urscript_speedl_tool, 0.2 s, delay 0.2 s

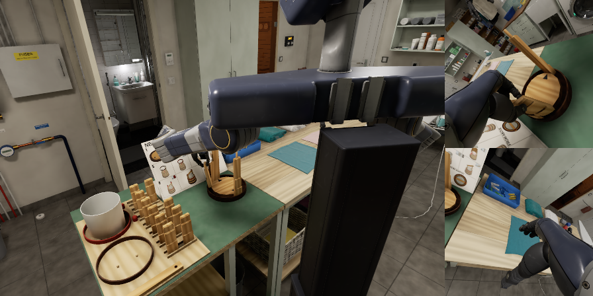R 393 413 1020, 0 100 0, -38 0 92, 96, tips 15 -12 123, 21 106 124, 4 106 125, -13 107 122, -28 104 102. L -110 607 1040, 23 96 15, -97 23 -2, 1, tips 15 -36 124, 16 -58 125, 6 -45 63, -10 -42 56, -22 -42 51. Base. Camera 1645, -2 45 89, 100 4 0

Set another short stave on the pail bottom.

speedl(in_tool([0.000, 0.000, 0.000, 0.00, 0.00, 0.00]), a=5) # right
rq_move(0) # right
set_thumb([0.000, 0.000, 0.000]) # right
set_index([0.000, 0.000, 0.000]) # right
set_middle([0.000, 0.000, 0.000]) # right
set_ring([0.000, 0.000, 0.000]) # right
set_little([0.000, 0.000, 0.000]) # right
speedl(in_tool([-0.003, 0.019, 0.001, 0.00, 0.00, 0.00]), a=5) # left
rq_move(255) # left
set_thumb([0.000, 0.000, 0.000]) # left
set_index([0.000, 0.000, 0.000]) # left
set_middle([0.000, 0.000, 0.000]) # left
set_ring([0.000, 0.000, 0.000]) # left
set_little([0.000, 0.000, 0.000]) # left
set_base([0.000, 0.000, 0.00])
